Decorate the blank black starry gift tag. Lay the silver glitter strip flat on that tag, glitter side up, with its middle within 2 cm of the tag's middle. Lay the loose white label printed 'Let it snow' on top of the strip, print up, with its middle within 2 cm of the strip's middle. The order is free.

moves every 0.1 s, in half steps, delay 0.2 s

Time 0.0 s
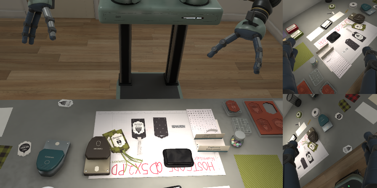C544 R421603419499575434423542548126t500425646i512574647m488574647e436564478 L573608403451557434427514567126t500575645i512426647m488426647e595576466

R500498500 L500498500
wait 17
R502500500t500501500i500499500m500499500 L500500500t500499500i500501500m500501500
R511508493500498502500t500512500i500488500m500488500 L496508499504496499500t500488500i500512500m500512500
R521520487501494506500 L489516497509490496500t500488500i500512500m500512500
R536538477504490509500t500510499i500490499m500490499 L478528495517484492500t500490500i500511500m500511500
R546550470505486513500t500507499i500490499m500490499 L468538494520478489500t500493500i500511500m500511500
R553558466506484515500t500506500i500489500m500489500 L463544493522474488500t500494500i500511500m500511500
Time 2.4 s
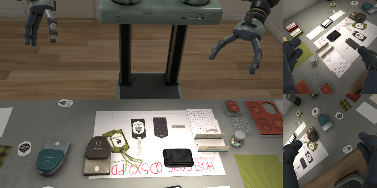C544 R423605417499575434422540547109t500436646i512562647m488562647e437565478 L572609402454559434425513565109t500564646i512437647m488437647e594576466

R559562465506482515500t500506500i500488500m500488500 L459550494524470488500t500494500i500511500m500511500
R559564465506484515500t500506500i500488498m500488498 L459552494524468488500t500494499i500511499m500511499
R559564463506484515500t500507500i500488494m500488494 L457554492522468488500t500493500i500511495m500511495
R559564463506484515500t500508500i500487488m500487488 L456556490520468491500t500492500i500512490m500512490
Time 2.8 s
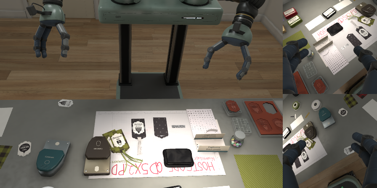C544 R431614412498577436415532541088t500444646i512549647m488549647e443571473 L567617401467570437417511555089t500556646i512450647m488450647e584577465

R559564463506482515500t500509499i500489487m500489487 L454558491519466493500t500491499i500512485m500512485
R559564463506484515500t500509495i500496493m500496493 L451564492519466493500t500491495i500504493m500504493
R559564463506484515500t500509491i500498495m500498495 L448568490519464495500t500491492i500503494m500503494
R557564465505484513500t500510488 L444574489518466500500t500491488
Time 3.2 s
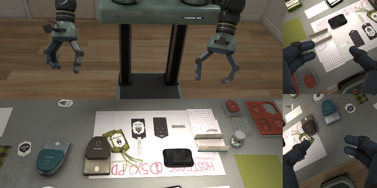C544 R441625406497579439409523534062t500454645i512533634m488533634e451578467 L560627400482578441409509540062t500546645i512467634m488467634e572580461

R557564465505484513500t500505493 L441580488518466506500t500495493
R557566465505484511500t500503495 L441586488519468512500t500497495
R557566465505484511500t500502496 L443586487522470513500t500498496
R557566465505486511500t500502499i500499500m500499500 L451584485526472512500t500497498
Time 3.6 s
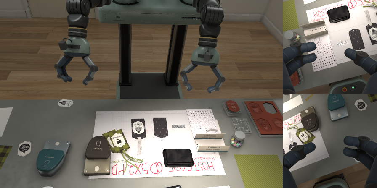C544 R450635400496581441405515527050t500464634i512532631m488532631e458585461 L551639398493584447403506523050t500536634i512468631m488468631e560586456

R555566466505486511500t500503502i500497499m500497499 L459580483529476509500t500498502i500503499m500503499
R555568466505486511500t500501499i500501500m500501500 L469574481532480504500t500501501i500500499m500500499
R555568466504486509500i500501500m500501500 L475568481535484502500t500500498i500499500m500499500
R553568466504488509500 L479562482537486499500
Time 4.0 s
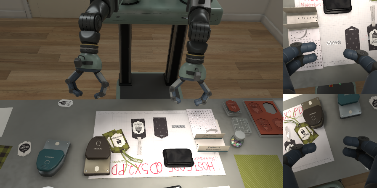C544 R459646395496582443402508519046t500467632i512530630m488530630e465593455 L543653396494591458400498508047t500533633i512469630m488469630e552594448

R553568466504490509500 L484560483538486497500
R554570468504490507500 L487556482538488495500
R552570469503492505500 L489552482537490493500
R545564473503494503500 L494544483533492494500
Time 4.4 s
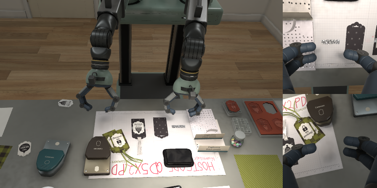C544 R467658389495583445401503513047t500467630i512531630m488531630e472602448 L540663394498597477400497499048t500533630i512468631m488468631e547600434

R536554479501496504500 L495536487529494493500
R525540486 L498524490521494495500
R518528491 L499516494516496496500
R511514493500498500500 L499508496
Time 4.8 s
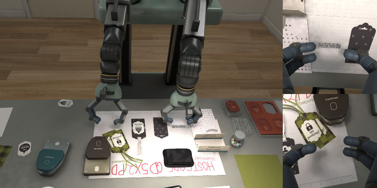C544 R474668385495584446400500510047t500467630i512531630m488531630e478610443 L539671391502600495400502495048t500533630i512468631m488468631e543606420

R505506497
L500500500
hold
hold
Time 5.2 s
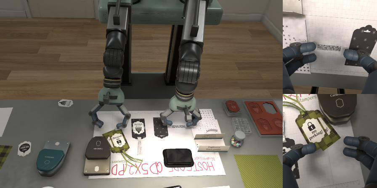C544 R476671384495584446400500509047t500467630i512531630m488531630e480613441 L539673391503600500400503493048t500533630i512468631m488468631e542608415

hold
hold
R500496502
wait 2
R500498500 L500500502
L499504502500502500500
L499510504
L499512504
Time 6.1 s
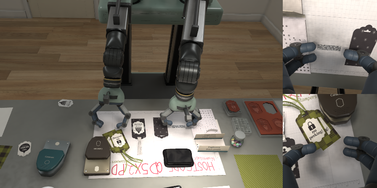C544 R476671384495584446400500509047t500467630i512531630m488531630e480613441 L539673391503600500400503493048t500533630i512468631m488468631e542608415

L499514504500502500500
L499514502
L500512500500502500500
L500510500
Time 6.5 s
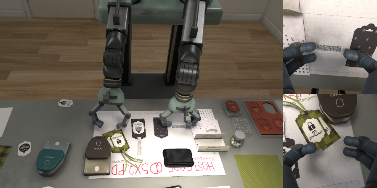C544 R476671384495584446400500509047t500467630i512531630m488531630e480613441 L539675392503600500400503494048t500533630i512468631m488468631e542609416

L500510500
L500510500
L500512500
L500498500
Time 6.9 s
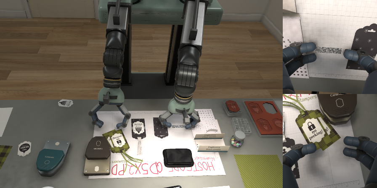C544 R476671384495584446400500509047t500467630i512531630m488531630e480613441 L539677392503600500400503495048t500533630i512468631m488468631e542611416

L502496501
Lt500500501
hold
hold
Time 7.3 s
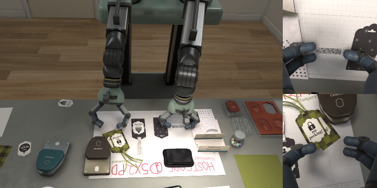C544 R476671384495584446400500509047t500467630i512531630m488531630e480613441 L538677392503600500400503495048t500533629i512468631m488468631e542611416

L500498500
R500502500
R500518500
R500532500
R500538500
R500532500
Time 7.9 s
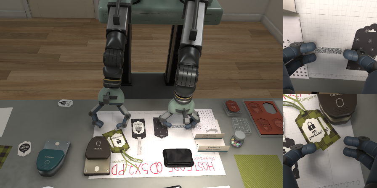C544 R476671384495584446400500509047t500467630i512531630m488531630e480614441 L539677392503600500400503495047t500533630i512468631m488468631e542611416

R500526502
Rm500501502
R503520503m500501504
R503516503m500502506
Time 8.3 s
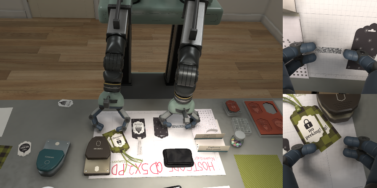C544 R476675384495583445400499509047t500467630i512531630m488531627e480617441 L539677392503600500400503495047t500533630i512468631m488468631e542611416

hold
Rm500503507
Rm500503507
Rm500504508
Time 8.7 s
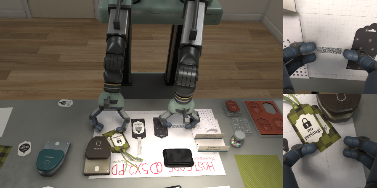C544 R476676384494584446400498508047t500467630i512531630m488530627e480618440 L539677392503600500400503495047t500533630i512468631m488468631e542611416

hold
Rm500505508
hold
Rm500506508 L501502496
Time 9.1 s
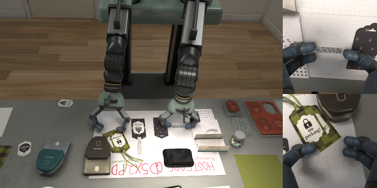C544 R476675384494584446400498508047t500467630i512531630m488530629e480617441 L539677392503600500400503495047t500533630i512468631m488468631e542611416

R502520501
Rm500507507 L505504495
R502518501m500507507 L507502496
Rm500508507 L510502498
L510502500
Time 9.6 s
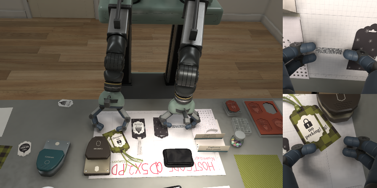C544 R476675384494584446400498508047t500467630i512531630m488530630e480617441 L539677392503600500400503495047t500533630i512468631m488468631e542611415

Rm500508507 L510502500
L510500500
Rm500509507
Lt500498499
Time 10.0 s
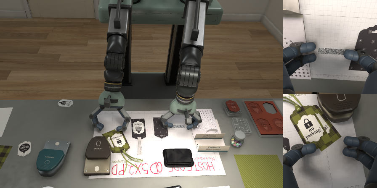C544 R476675384494584446400498508047t500467630i512531630m488531630e481617441 L540677392503600500400503495049t500534630i512468631m488468631e543611415

L506502499t500497499
Rm500510507 Lt500496499
Lt500495499
hold
Rm500511506 Lt500494499
hold
L506500499t500493498
Rm500511506 L506496499
L506494499t500492498
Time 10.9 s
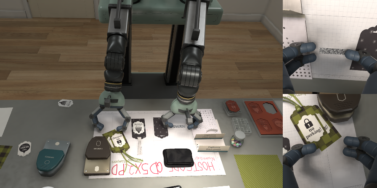C544 R476675384494584446400498509047t500467630i512531630m488531630e481617441 L541677392503600500400503495050t500536630i512468631m488468631e544611415

Rm500511506 L504492499
L504492499t500491499
L504494499
R498518500m500512506 L504496499
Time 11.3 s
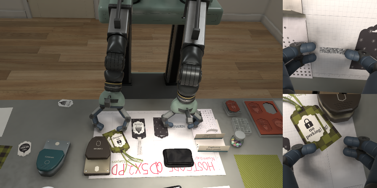C544 R476675384494584446400498509047t500467630i512531630m488531630e481617441 L541676392503600500400503495050t500535630i512468631m488468631e544611415

L502496500t500492498
L502496500
L504496499
L506496499t500493499
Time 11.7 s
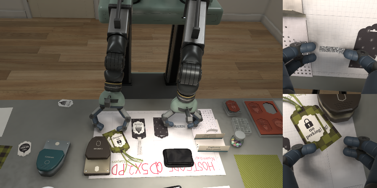C544 R476675384494584446400498509047t500467630i512531630m488531630e481617441 L540675392503600500400503495048t500533631i512468631m488468631e543610415

L506496499t500494500
L508496498t500495500
Rm500513506 L510498500t500497500
L510500500
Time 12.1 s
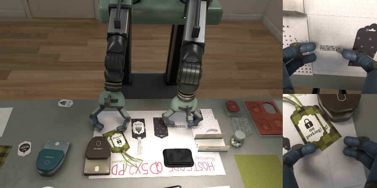C544 R476675384494584446400498509047t500467630i512531630m488531630e481617441 L541674392503600500400503495045t500530630i512468631m488468631e543609415

L510500500t500500501
L510500500t500502501
L512500499t500503502
L512500499t500504502
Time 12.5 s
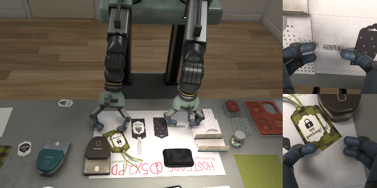C544 R476675384494584446400498509047t500467630i512531630m488532630e481617441 L542673392503600500400503495042t500528629i512468631m488468631e544608416

L514500499t500504502
L514502499t500504502
Rm500513506 L514506499
L512508499t500503501
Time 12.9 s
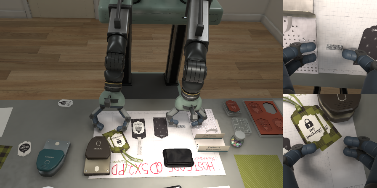C544 R476675384494584446400498509047t500467630i512531630m488532630e481617441 L544672392503600500400503495045t500531630i512468631m488468631e546608416

L508510500t500503501
L504510499t500501499
L500510498
L493512498t500499498
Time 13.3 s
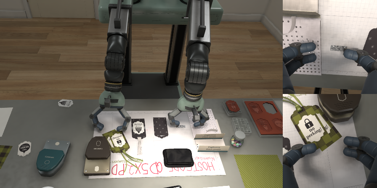C544 R476675384494584446400498509047t500467630i512531630m488532630e481617441 L546674392503600500400503495048t500534632i512468631m488468631e548608416

L487512497
L485510498
L483508498
Rm500514506
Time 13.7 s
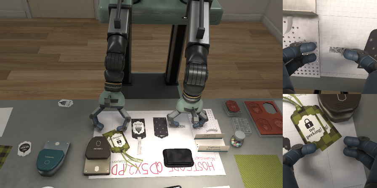C544 R476675384494584446400498509047t500467630i512531630m488532630e481617441 L545675392503600500400503495048t500533630i512468631m488468631e547610416

L491502498
hold
hold
hold
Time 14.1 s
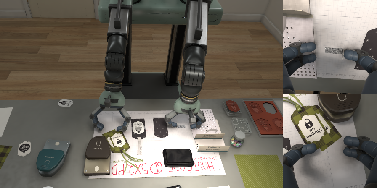C544 R476675384494584446400498509047t500467630i512531630m488532630e481617441 L543676392503600500400503495047t500533629i512468631m488468631e546611416

hold
hold
L500502498
L497502497
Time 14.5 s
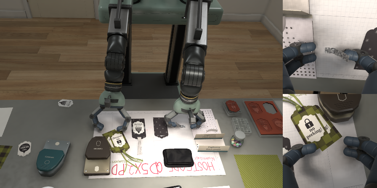C544 R476675384494584446400498509047t500467630i512531630m488532630e481617441 L543676392503600500400503495047t500533629i512468631m488468631e545611416

hold
hold
L500502498
hold
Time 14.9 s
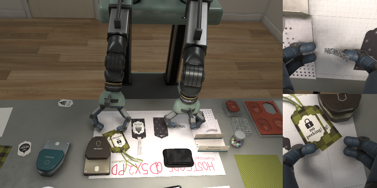C544 R476675384494584446400498509047t500467630i512531630m488532630e481617441 L543676391503600500400503495047t500533629i512468631m488468631e545611415

hold
L502496500
L504492499
L506488499
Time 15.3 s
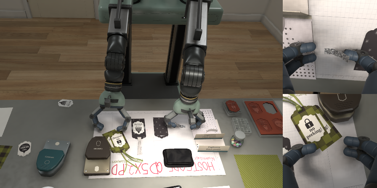C544 R476675384494584446400498509047t500467630i512531630m488532630e481617441 L543677391503600500400503495047t500533629i512468631m488468631e545611415

L508486498
L510484500
L512484499
L514486499
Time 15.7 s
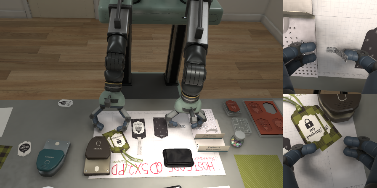C544 R476675384494584446400498509047t500467630i512531630m488532630e481617441 L544675391503600500400503495047t500533629i512468631m488468631e546610415

L514490499
L512494499
hold
hold
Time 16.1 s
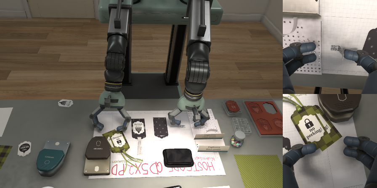C544 R476675384494584446400498509047t500467630i512531630m488532630e481617441 L546672392503600500400503495047t500533629i512468631m488468631e548608416

hold
hold
L496500499t500496500i500505500m500505500
L491500498
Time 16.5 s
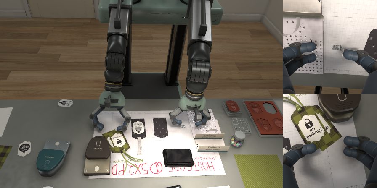C544 R476675384494584446400498509047t500467630i512531630m488532630e481617441 L547672392503600500400503495047t500533629i512468631m488468631e549607416

L487500499i500505500m500505500
L489500497t500494500i500505500m500505500
L489500499i500505500m500505500
L489500499i500505500m500505500
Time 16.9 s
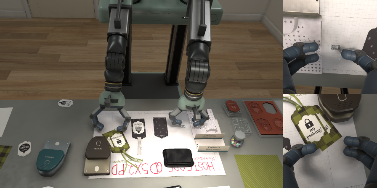C544 R476675384494584446400498509047t500467630i512531630m488532630e481617441 L546672392503600500400503495039t500529629i512473631m488473631e548607416

L489500499t500498500i500505500m500505500
L489500499t500498500i500505500m500505500
L489500499t500497500i500505500m500505500
L489500499t500497500i500505500m500505500
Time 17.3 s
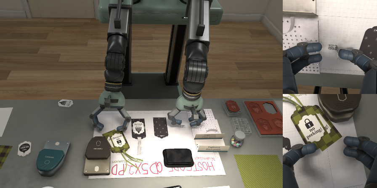C544 R476675384494584446400498509047t500467630i512531630m488532630e481617441 L545672392503600500400503495028t500524630i512479631m488479631e547607416

L491500498t500496500i500505500m500505500
L491500498t500496500i500505500m500505500
L491500498t500496500i500505500m500505500
L491502498t500496500i500505500m500505500
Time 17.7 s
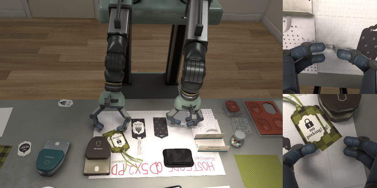C544 R476675384494584446400498509047t500467630i512531630m488532630e481617441 L543672392503600500400503495018t500520630i512485631m488485631e545607416

L491502498t500496500i500505500m500505500
L493502498t500495500i500505500m500505500
L493500498t500495500i500505500m500505500
Lt500495499i500505500m500505500
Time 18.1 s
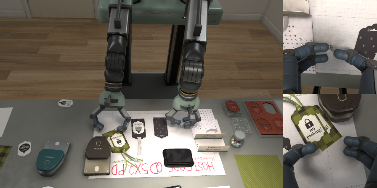C544 R476675384494584446400498509047t500467630i512531630m488532630e481617441 L542672391503600500400503495007t500515630i512491631m488491631e544608415

Lt500495499i500503500m500503500
Lt500495500
Rm500513506 Lt500495500
Lt500500499i500501499
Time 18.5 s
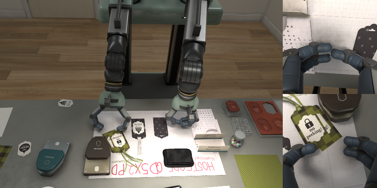C544 R476675384494584446400498509047t500467630i512531630m488532630e481617441 L541672391503600500400503495000t500510630i512496631m488495631e544608415

Lt500500498i500502499m500503498
hold
L502498500t500499499i500502499
L508492500m500502500
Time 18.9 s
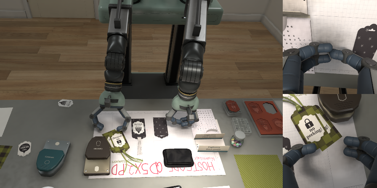C544 R476675384494584446400498509047t500467630i512531630m488532630e481617441 L541672391503600500400503495000t500508629i512497630m488496630e544608415

L513486501500500498500
L517482502t500498499
L518478500
L518472500
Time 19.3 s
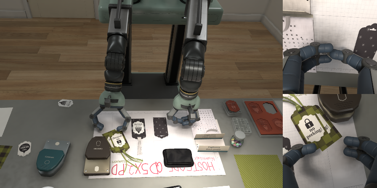C544 R476675384494584446400498509047t500467630i512531630m488532630e481617441 L542671392504600500400504495000t500508629i512497630m488497630e544607416

L510466498m500501499
L493462498501500498500
L468464496502502491500
L438472492501502485500
